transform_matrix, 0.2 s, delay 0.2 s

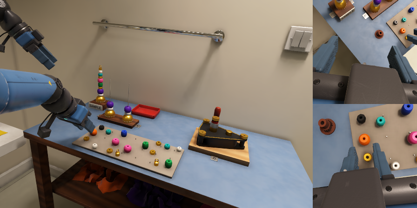R 397 -107 60, 64 3 -77, 5 -100 0, 30. L 464 120 239, 45 -45 -77, -70 -71 0, 94. Camera -67 -547 399, 86 35 -36, 41 -91 10
right matrix: 0.767 0.051 0.639 0.397 0.038 -0.999 0.035 -0.107 0.640 -0.002 -0.768 0.060; gripper: 0.030
left matrix: 0.548 -0.703 0.454 0.464 -0.538 -0.711 -0.452 0.120 0.640 0.003 -0.768 0.239; gripper: 0.094

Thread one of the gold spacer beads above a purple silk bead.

right matrix: 0.767 0.051 0.640 0.398 0.037 -0.999 0.035 -0.107 0.641 -0.003 -0.768 0.046
